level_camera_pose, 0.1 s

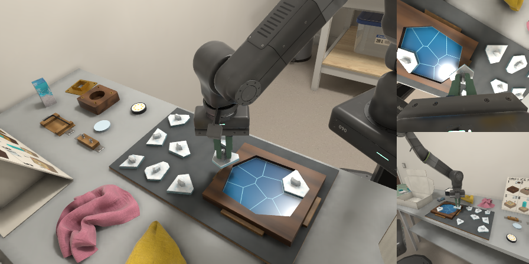R 9 501 479, 0 100 1, -100 0 9, 11. Base. Camera 1386, -7 67 74, 100 10 0
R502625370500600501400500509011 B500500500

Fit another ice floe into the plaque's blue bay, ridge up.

R508625364500600501411500545000
